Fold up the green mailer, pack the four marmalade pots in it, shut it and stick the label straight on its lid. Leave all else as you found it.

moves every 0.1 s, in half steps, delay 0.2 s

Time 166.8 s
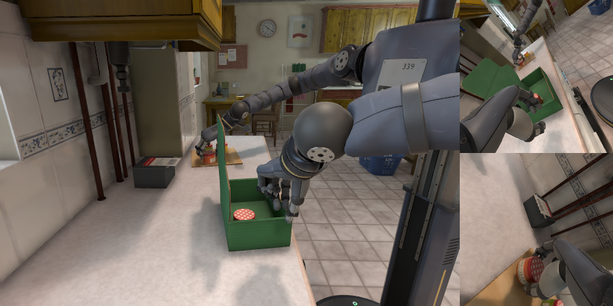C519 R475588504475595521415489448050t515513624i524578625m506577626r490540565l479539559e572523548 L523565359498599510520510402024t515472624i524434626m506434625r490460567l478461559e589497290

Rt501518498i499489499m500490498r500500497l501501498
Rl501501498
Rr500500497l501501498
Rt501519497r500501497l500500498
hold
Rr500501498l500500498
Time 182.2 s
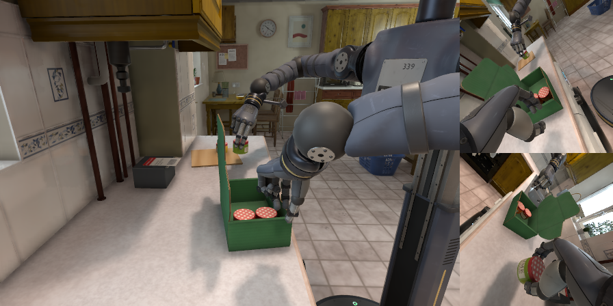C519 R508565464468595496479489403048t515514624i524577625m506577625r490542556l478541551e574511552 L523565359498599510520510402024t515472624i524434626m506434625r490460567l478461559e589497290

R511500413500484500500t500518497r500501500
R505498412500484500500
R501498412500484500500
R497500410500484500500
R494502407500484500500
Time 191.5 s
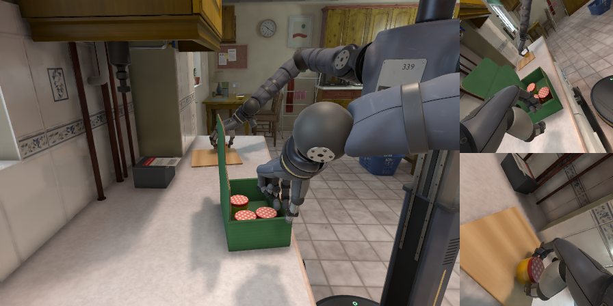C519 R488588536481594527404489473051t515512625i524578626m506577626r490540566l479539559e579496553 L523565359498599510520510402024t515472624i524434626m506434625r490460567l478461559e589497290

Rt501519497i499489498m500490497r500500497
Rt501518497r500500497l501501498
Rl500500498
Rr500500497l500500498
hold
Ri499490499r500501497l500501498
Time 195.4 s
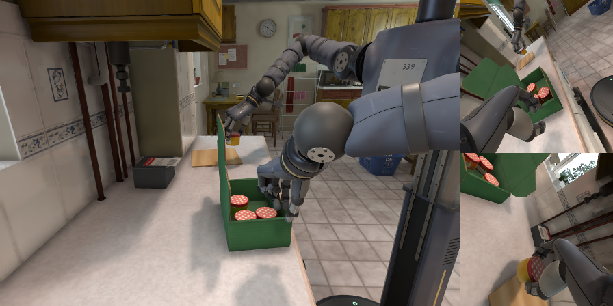C519 R501565488470594515431489429048t514514624i524577625m507577625r490543556l478542551e578483551 L523565359498599510520510402024t515472624i524434626m506434625r490460567l478461559e589497290

R512498439500480500500
R507496456500486500500
R506498460498486500500
R511498457498484502500
R512496435500478502500e482610469
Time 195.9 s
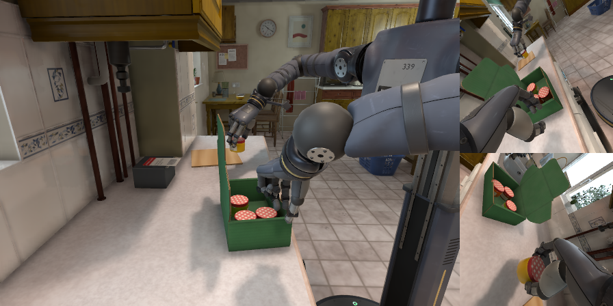C519 R505565471469595508445489417048t514514624i524577625m507577625r490543556l478542551e577511552 L523565359498599510520510402024t515472624i524434626m506434625r490460567l478461559e589497290

R515498415500472500500e463610452
R516498403500468500500e451594445
R518498405500468500500
R518498409500468500500
R517498411498468500500
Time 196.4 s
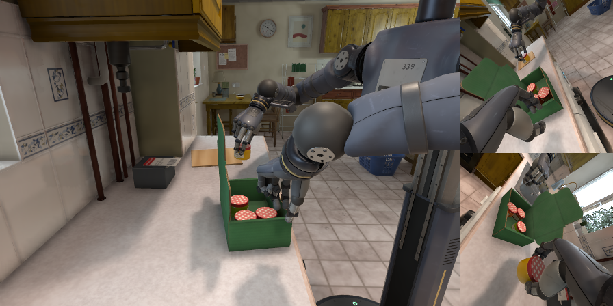C519 R508565448467595500468489406048t514514624i524577625m507577625r490543556l478542551e567538540 L522565359498599510520510402024t515472624i524434626m506434625r490460567l478461559e589497290

R518500409498470500500
R516502407500468500500
R516504409500468500500
R515510415498468500500
R515530425498472500500
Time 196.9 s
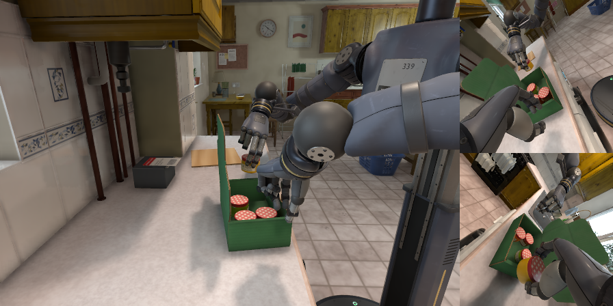C519 R513566422469595490498489401048t514514624i524577625m507577625r490543556l478542551e552550520 L523565359498599510520510402024t515472624i524434626m506434625r490460567l478461559e589497290

R514550439498480500500
R512562465498488500500
R511564489500494500500
R506560498
R504552502
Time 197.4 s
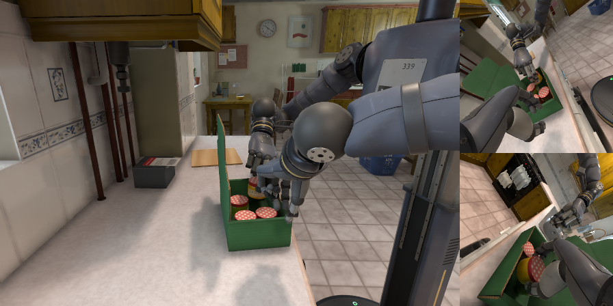C519 R516579409471595485515489402048t514514624i524577625m507577625r490543556l478542551e551557511 L523565359498599510520510402024t515472624i524434626m506434625r490460567l478461559e589497290

R502540502
R500526500
R500512500
Rt501514498i500493499m499493499
Rt501505500i500498500m500498500
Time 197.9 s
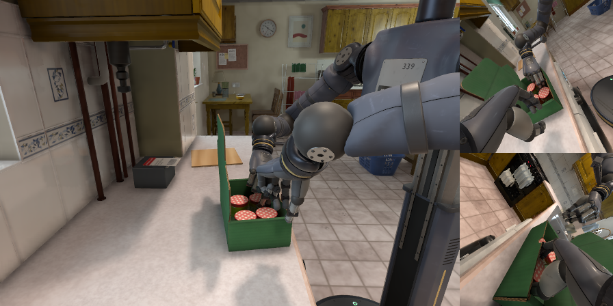C519 R516589409471595484515488402048t514514624i524577625m507577625r490543556l478542551e555559511 L523565359498599510520510402024t515472624i524434626m506434625r490460567l478461559e589497290

R500500500t500499500i500501500m500501500
Rt500498500i500502500m500502500
Rt500497500i500503500m500503500
Rt500496500i500504500m500504500
Rm500504500
Rm500504499
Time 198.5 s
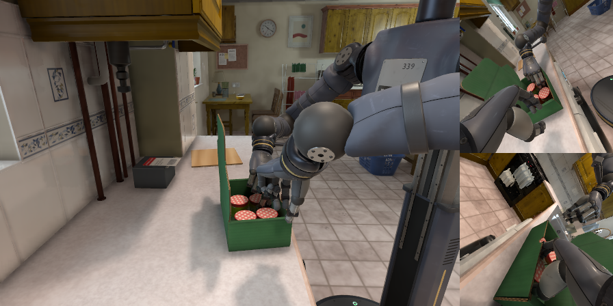C519 R516589409471595485515488402055t514511624i524581626m506580626r490543556l478542551e555559511 L523565359498599510520510402024t515472624i524434626m506434625r490460567l478461559e589497290

hold
hold
Rm501502500
Rm501501500
hold
hold
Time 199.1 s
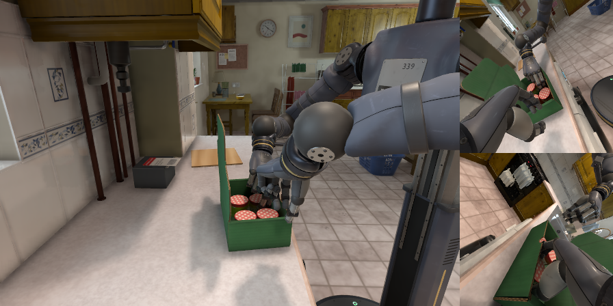C519 R516589409471595484515488402060t514509624i524583626m507584625r490543556l478542551e555559511 L523565359498599510520510402024t515472624i524434626m506434625r490460567l478461559e589497290

R502454500 Lt500501500i499499499m500499500
R502412500t501504500i499496500m499497501r500497511l501497509
R500406500500506500500t501512500i499488500m499489501e471482490 Li500499500
R500420500500512500500i499488500m499488500
R500430498500522500500t500511500i500494500m500489500
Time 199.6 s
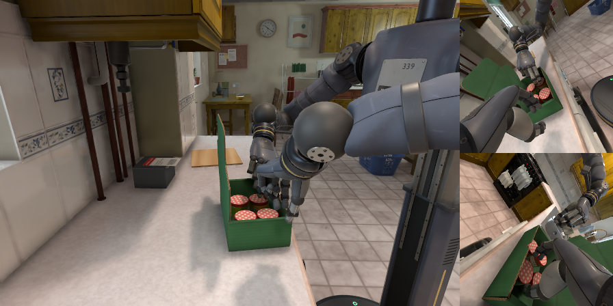C519 R517575409471594485513488402052t515513625i524578626m506580626r490540564l479539558e550556510 L523565359498599510520510402025t515473624i523433625m506433625r490460567l478461559e589497290

R498440498500530500500t500503500i500496500
R496446498500532500500t500503500
R494450498500534500500t500501500
R494454498500534500500t501507499i500496499m500497499r500500498l500501499
R494458498500532500500t500502500i500500499m500501500r501500500
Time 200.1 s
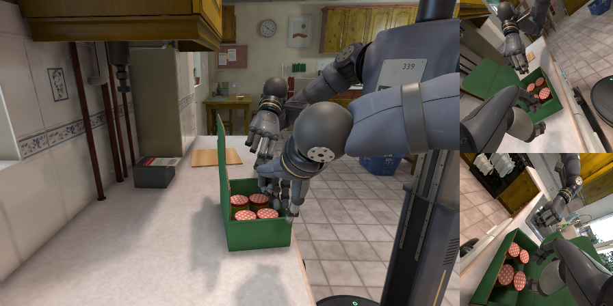C519 R516558409468594493487488402032t515522625i523569626m506569626r490540566l479539560e544554504 L523565359498599510520510402025t515473624i524433625m506433625r490460567l478461559e589497290

R492460498502532500500i500501500m500501500
R492464498500532500500r500500501l501500500
R492464498496530500500
R494466500490528499500
R494466500484528499500
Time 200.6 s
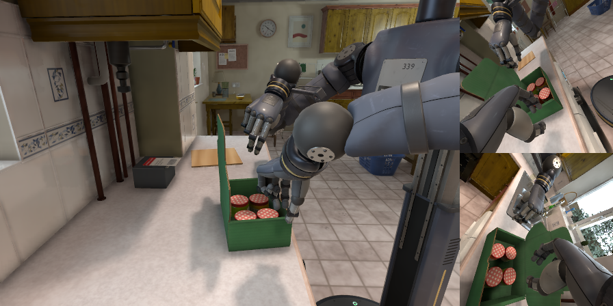C519 R514548408468595502458487410030t515524625i524570625m506569625r490540566l479539559e538553493 L523565359498599510520510402025t515473624i524433625m506433625r490460567l478461559e589497290

R492466500480526499500
R492466498480524499500
R492468496480524497500
R492468494478524497500
R492468494478526499500
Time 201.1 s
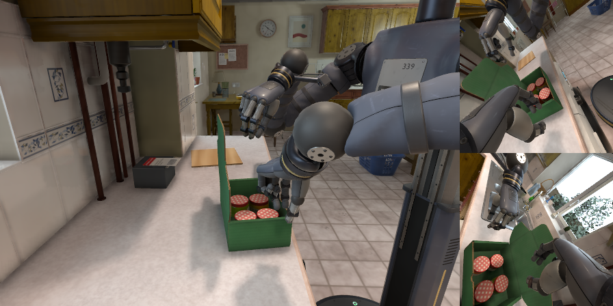C519 R512538408469595492437474427031t515524625i524570625m506569625r490540566l479539559e538554487 L523565359498599510520510402025t515473624i524433625m506433625r490460567l478461559e589497290

R490470493480526499500
R490472493480524499500 L498502508
R489474491480524499500 L481514541496504500500
R487476491480526499500 L470528572494508498500
R483480491478526499500 L472536568494510498500
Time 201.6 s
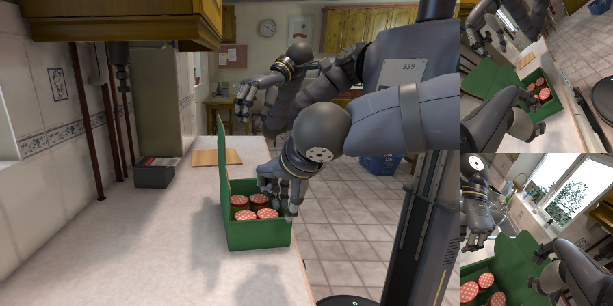C519 R509530405467593481422462451031t515524625i524570625m506569625r490540566l479539559e537555480 L521567362498600509519509402026t515473624i524433625m506433625r490460567l478461559e585497292

R483484491478524497500 L481540541494508500500
R483486489480524497500e497498484 L493542516
R481488487480524499500e490490495 L500544502
R471494486482522499500e490490495 L502548498
R459498487486518495500e488488497 L502546500t500496500i500505500m500504500
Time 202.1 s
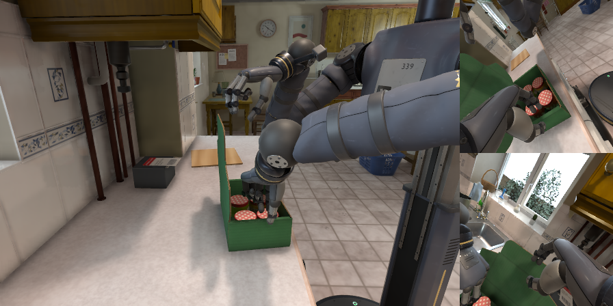C519 R504526402464589471412457479031t515524625i524570625m506569625r490540566l479539559e537554474 L517578372500600505513505401026t515473624i524433625m506433625r490460567l478461559e574502300

R444500491492510492500e488484497 L498528502t500495500
R442508494499504488500e490486497 Li500506500m500505500
R462528498501500482500 Lt500496500i500506500m500505500
R488544499501500480500 Lt500496500i500506500m500505500
R500534500501500488500 Li500506500m500505500
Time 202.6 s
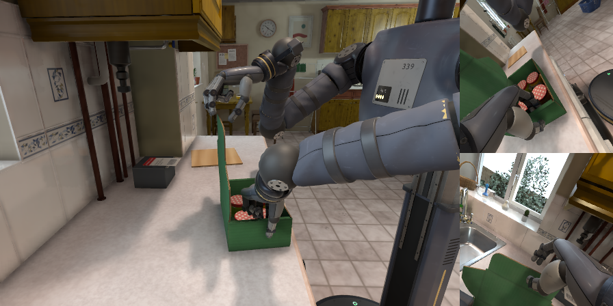C519 R491528399471590469407466489031t515524625i524570625m506569625r490540566l479539559e534552473 L517584373500600505513505401014t515468624i524439626m506439625r490460567l478461559e573505301

Lt500496500i500506500m500505500
Lt500496500i500501499m500505500
Rt500505500i500496500m500496500 Lt500495498i499504498m500502498r500500499
Rt500506500i500495500m500495500 Lt502482493i497510496m499507496r500500497l501499498
Rt500506500i500495500m500495500 Lt503472487i496515494m499512493
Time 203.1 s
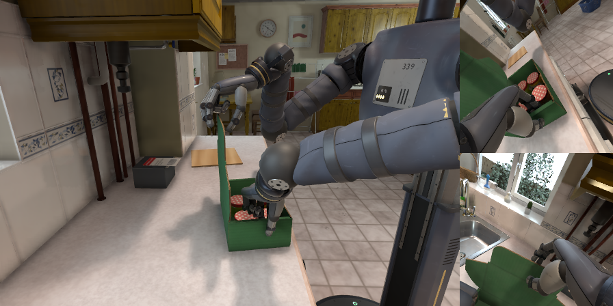C519 R491533399475592469405471489029t515525625i524569625m506569625r490540566l479539559e536553473 L517584373499600505513505401007t515466625i524444626m506444626r490460566l478461559e573505301

Rt500505500i500495500m500495500 Lt504470486i496516493m499514493r500500497l501499497
Rt500504500i500495500m500495500 Li497517493r500500497
Rt500505500i500495500m500495500 Lr500500497l501500498
Rt500505500i500494500m500495500 Lr500500497l500500498
Rt500505500i500494500m500495500 Lr500500497l500500498
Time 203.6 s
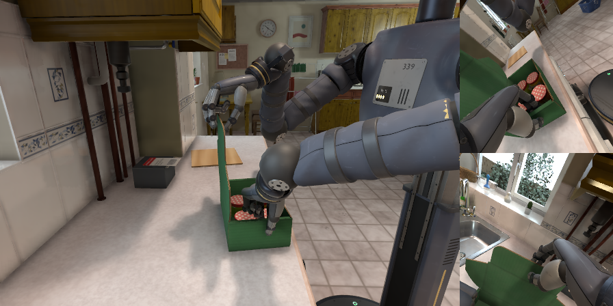C519 R491533399475592469405471489012t515533625i524561626m506560625r490540566l479539559e536553473 L517584373499600506513506401004t516464624i526445626m506444625r490460562l479460556e573505301

Rt500505500i500494500m500495500
Rt500505500i500494500m500494500 Lr500499497l500499498
Rt500502499i500497499m500499499
Rt501513495i498493497m500495497r500500498l500500499
Rt503525489i497488494m499491494r500500497l500500497 Lr500499498l500499498
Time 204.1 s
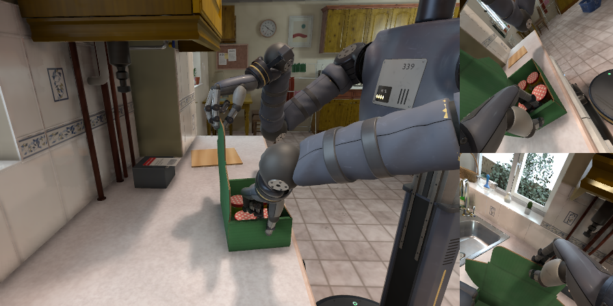C519 R491533399475592469405471489001t515538625i524554626m506553626r490540566l479539559e536553473 L517584373499600506514506401004t516464624i527446626m506445625r490459558l478459553e573505301

Rt504532484i496485493m499487493
Rt504530485r500500497l501500497
Rt503530485i496484493m498487493r500500497 Li493516492r500498499
Ri497483492l501501498
Rr500500497l500500498
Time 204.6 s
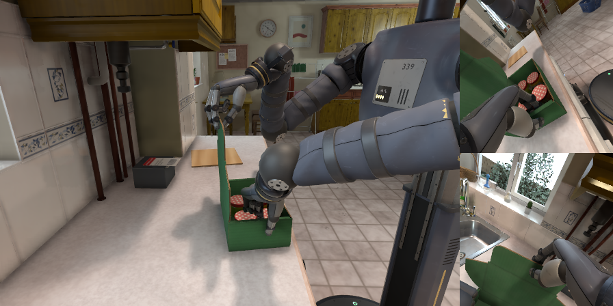C519 R491533399475592469405471489000t516541624i522554625m509553624r490540562l479539555e536553473 L517584373499600505513505401004t516464624i525446626m506445625r490458556l478458551e573505301

hold
Ri493485493r500501497l500500498
hold
R510498501500500504500 L500500500
R530500504499500512500t504530485r500501498l500501499 L502504500
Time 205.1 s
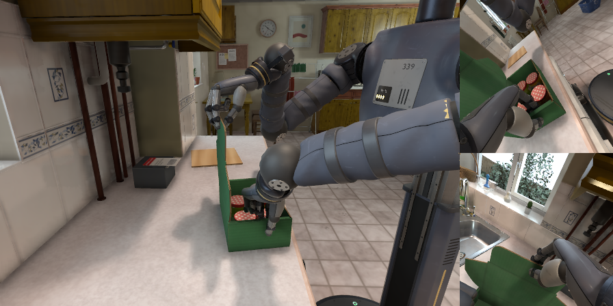C519 R491533399475592469405471489000t515541624i522553625m509552624r490541558l479540553e536553473 L517584372499600506513506401004t514463624i520445625m506445625r490457556l478458551e573505300

R546502507499500518500 L502506500
R550504507497500520500
R550508507497500524500m497487492r499501499l500501499
R550512507498500530500
R548514509496500532500
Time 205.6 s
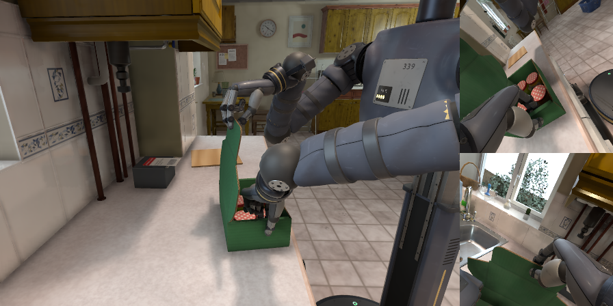C519 R502534400460586468411455490000t515541624i520553625m506553625r490542556l478541551e541559478 L517584372499600506513506401004t514463624i520445625m506445625r490457556l478458551e573505301

R541516511496500534500i500484493m504488494r500501500e531522546
R535518510496500534500e531518548
R530520508496500534500e535518546
R518520503496500536500t502530485i495485493m497486492e533514544
R500518498496500536500e525506544
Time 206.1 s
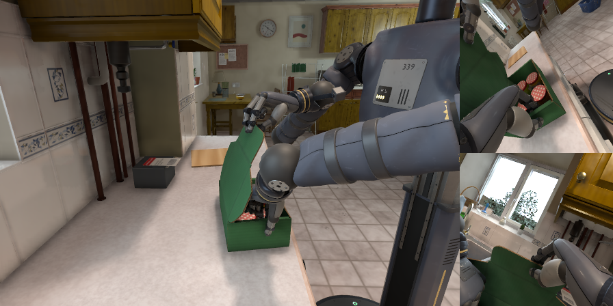C519 R512537402436568465430429492000t517541624i526553625m509552625r490543556l478542551e550565490 L517584372499600506513506401004t514463624i520445625m506445625r490457556l478458551e573505300

R480520497496500534500e516500539
R464526496498500532500e510496535
R454534495498500530500t502527486i496482491e506494526
R450542495498502528500e503494520
R448544495499502524500 L500506500
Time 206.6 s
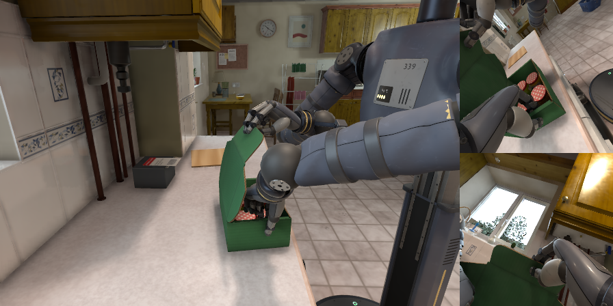C519 R508539401417541462457410496000t516543623i524555626m507554625r490543556l478542551e554565499 L517584372499600505513506401004t513463623i520445625m505445625r490457556l478458551e573506301

R450540495499500520500 Lt504471486i500516493
R454538495499500518500i495485494
R458542497499500518500
R464546498499502518500 Li497514494
R472552498499502520500
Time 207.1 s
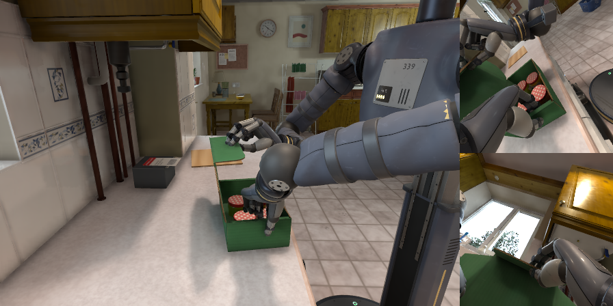C519 R497547400410521461478402498000t515541624i522553625m506554625r490543556l478542551e554564500 L516584372499600506514506401003t514463623i524445625m506445625r490457556l478458551e573506301

R480548499499500516500
hold
hold
Rt505530485i498483492m498482491
hold
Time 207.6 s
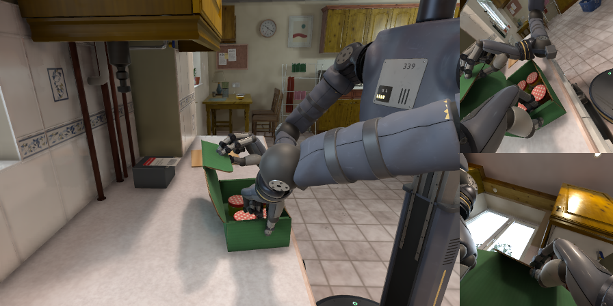C519 R493552399408507461493400499000t514541624i522554626m507557626r490543556l478542551e553565497 L517584372499600506513506401004t514463623i524445625m506444625r490457556l478458551e573505301

hold
hold
hold
hold
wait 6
R514498499505500484500t504530484
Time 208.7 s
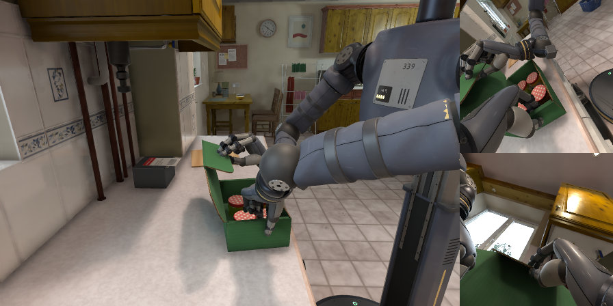C519 R493552400408507461493400500000t516541624i527553625m510557625r490543556l478542551e553565497 L517584372499600505513506401004t514463623i524445625m506445625r490457556l478458551e573506301

R532480502506500474500
R542472503506500472500e513502519
R544472503506500472500e509502513
R546474503506500470500t505531484 L502502500
R546478505506500470500t504524489i495488495m496488494 L504496500t503478491i498511495m500511494
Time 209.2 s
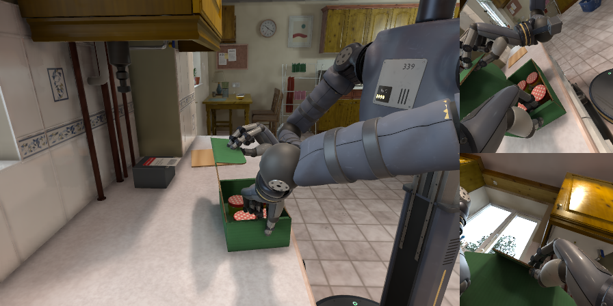C519 R502546401411523461476403498000t516541624i526552625m509555625r490543556l478542551e556566501 L516584372499600505513506401003t514463623i524445625m506445625r490457556l478458551e573506301

R530488502505500480500t501508497i498496498m499497498 Lt501492498i499504499m500504499
Rt500499500i500501500m501501500 Lt500501500i500499500m500499500
Rt500498500i501502500m501503500 Lt499502500i499498500m499498500
Rt500497500i501503500m501504500 L500498500t500503499i500497499m499497499
Rt500496500i500504500m501505500 Lt500503500i500496500m500496500
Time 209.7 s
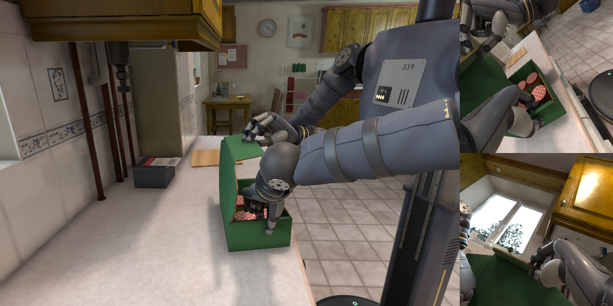C519 R508544401415536462463407495002t516538624i526554625m509556625r490543556l478542551e558567500 L517584373499600505513505401008t514466624i524443626m506443625r490457556l478458551e573505300

Rt499488500i499513500m500511500r500499502l500498504 Lt500510500i500488500m500489500r500502504l500502504
Rt499488500i497515499m499511500r500498506l500499503 Lt500508500r500501503l500501503
Ri498511500r500499504l501498506 Lt501506500r500502507l501502506
Ri498504500m497503500l501500503 Lm501497500r500501504l501500503
Ri499500501r500500502l500500503 Ll500500503
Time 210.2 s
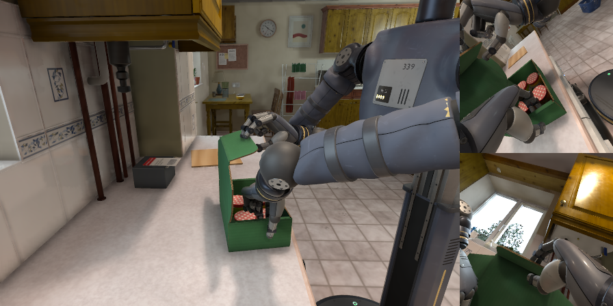C519 R508544401415536462463407495029t515526624i525570625m509569625r490541561l478540555e558567500 L517584372499600505513506401029t514475624i524431625m506432625r490459560l478460554e573505300

R500498500l500500502 Lr500500502l500500502
Ri500499500r500500502
Rr500500502 Lr500500502
Rr500500502l501500501 Lr500500502l500500501
Rr500500502
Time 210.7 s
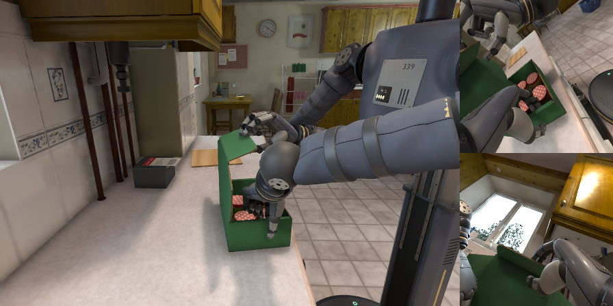C519 R508544401415536462463407495030t515525624i524569625m507569625r490541564l478540558e558567500 L517584372499600505513505401030t515476624i524431625m507431625r490459565l478460558e573505300

hold
Rr500499501l500499501
Rr500499501 Ll501501501
hold
hold
hold
L498500500
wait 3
Re514510499
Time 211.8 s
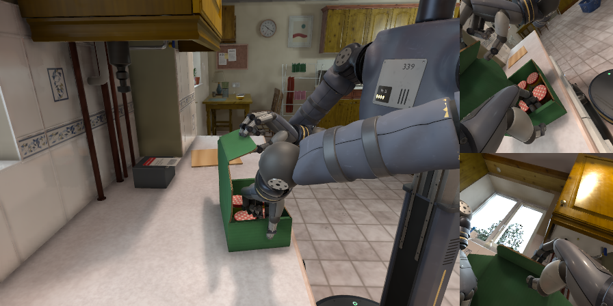C519 R508544401415536462463407495030t515525624i524569625m507569625r490540566l479539560e558567500 L516584372499600505513506401030t515476624i524431625m507431625r490459566l479461560e573505301

Re545528491
Re569540484
Re577542479 L502500500
Re580540473
Re582536467
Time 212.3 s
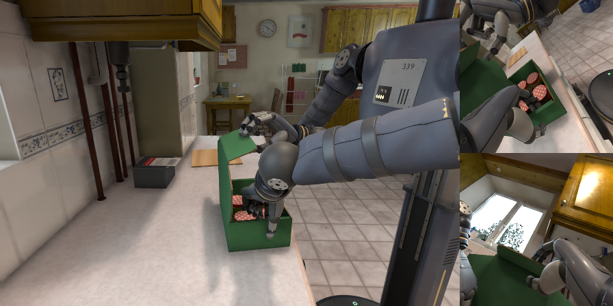C519 R508544401415537462462407495030t515525624i524569625m507569625r490540566l479539560e571575497 L517584373499600505513506401030t515476624i524431625m507431625r490459566l479461560e573505301

Re583530461
Re583524457
Re583518451
Re583514445
Re582508441
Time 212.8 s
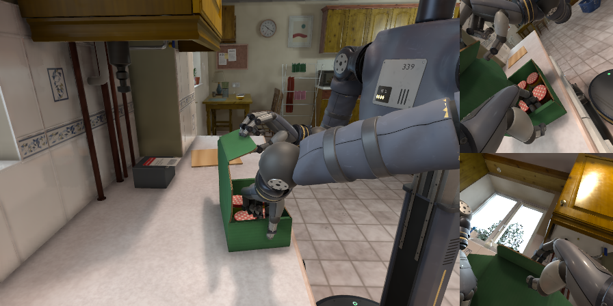C519 R508544401415537462462407495030t515525624i524569625m507569625r490540566l479539560e593582486 L517584372499600505513505401030t515476624i524431625m507431625r490459566l479461560e573505301

Re576500436
R506498502e570496444 L500492500
R532492508e549494489 L500458500
R555486515498498500500e524496541 L500424500500498500500
R546490531494492494500e493496576 L500430498506490498500
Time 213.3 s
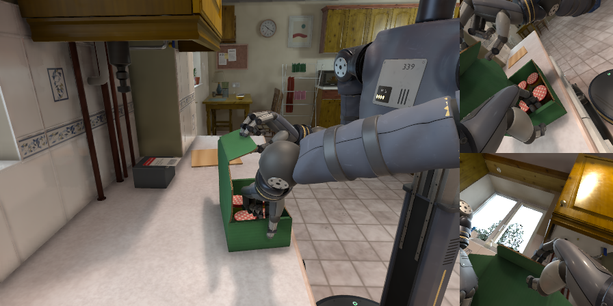C519 R511543402415537463463407495030t515525624i524569625m507569625r490540566l479539560e612582474 L517580372499600506513506401030t515476624i524431625m507431625r490459566l479461560e574503300

R520496541491484487500e471494586 L504456494514480495500
R501500544489480485500e462488594 L503474482518474495500
R497504548489478483500e466480600 L504482470520470495500
R497504552487478487500e478470601 L506486464520470493500
R499504554485476489500e490462598 L510486463520470493500
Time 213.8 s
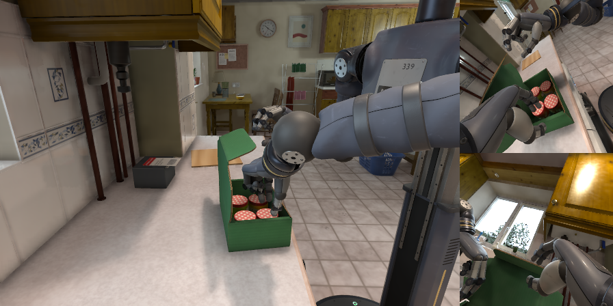C519 R517542412426542448453412496030t515525624i524569625m507569625r490540566l479539560e606579498 L517568369500598518532517407030t515476624i524431625m507431625r490459566l479461560e583500293

R499506556487474489500e494454596 L510488463520470495500
R495506556487476487500e488446595 L506490460520470495500
R493506552491478481500e476438595 L504490460520470495500
R489506547495482476500 L502490464520470493500
R489506543495484476500 L498488468521472491500
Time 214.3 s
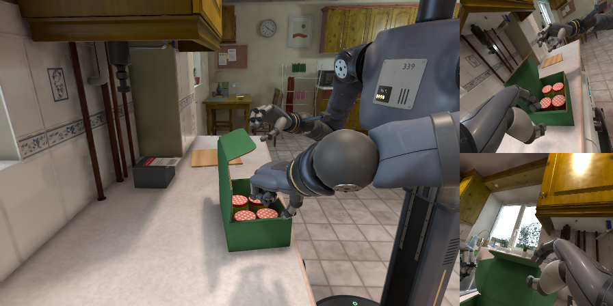C519 R517544426446542428443418495030t515525624i524569625m507569625r490540566l479539560e602566525 L519564359497593537558531425030t515476624i524431625m507431625r490459566l479461560e598504286

R488508539493486478500 L494486470523476487500
R484510537491488477500 L492486471525478485500
R480512537492492473500 L488488471525478485500
R476516537494494472500 L486488471525478485500
R472518536494494472500 L486488471525478485500
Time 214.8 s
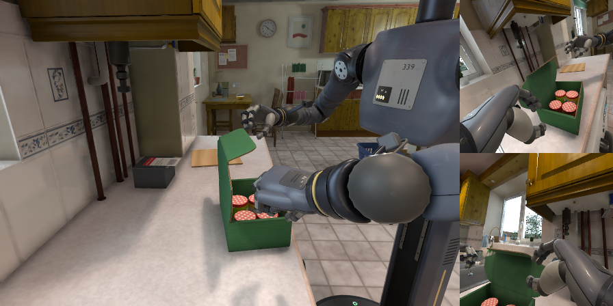C519 R514546437466548419426433492030t515525624i524569625m507569625r490540566l479539560e596549541 L517560352497583555577537448030t515476624i524431625m507431625r490459566l479461560e606507284

R470518536492494471500 L483486475525478485500
R466518534494494474500 L483488479525478485500
R464516528494494474500 L483488483525478485500
R465512522494494472500 L483490487525478483500
R463508514492494471500 L482490493525480483500
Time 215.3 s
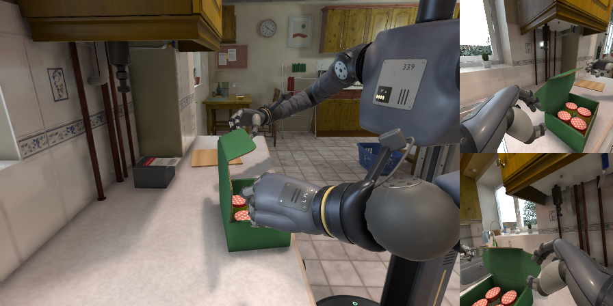C519 R506551446484548414412454490030t515525624i524569625m507569625r490540566l479539560e587533549 L513556346494568573590535475030t515476624i524431625m507431625r490459566l479461560e609509284

R463504510492496473500 L482492497523482481500
R466502504493496476500 L480492501521484481500
R470500500493498476500 L478492503521486481500
R470498498493498478500 L476492505519490483500
R470498494493498480500 L476494507517490485500
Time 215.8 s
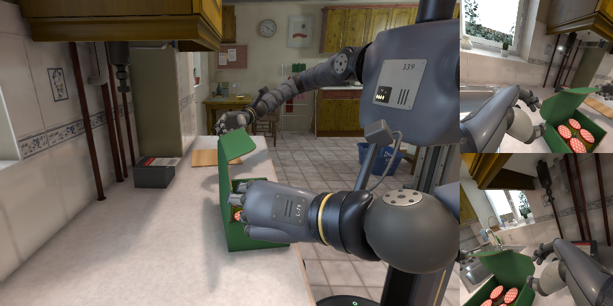C519 R497552448500544410403477489030t515525624i524569625m507569625r490540566l479539560e573519550 L507553345492552585598521497030t515476624i524431625m507431625r490459566l479461560e607510284

R470498492493500482500e467490488 L476496505517490485500
R471496488493500480500e467494486 L471494508519490483500
R467496482491498475500e455484481 L467494510521488481500
R469494484493498480500 L471496510517490483500
R483496491 L486498505509494491500
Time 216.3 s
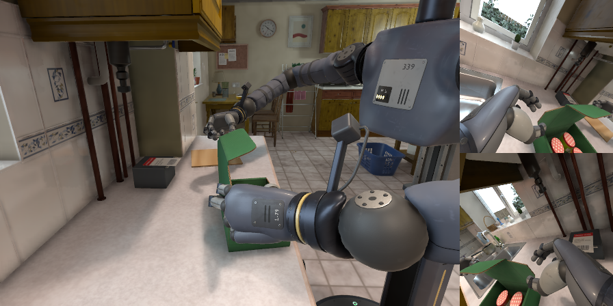C519 R489551445509536407401496489030t515525624i524569625m507569625r490540566l479539560e563514546 L500551348490537592600504509030t515476624i524431625m507431625r490459566l479461560e601510286

hold
R504498500500500500500 L504498500
hold
hold
R501510478500500502500 L499510522500500502500
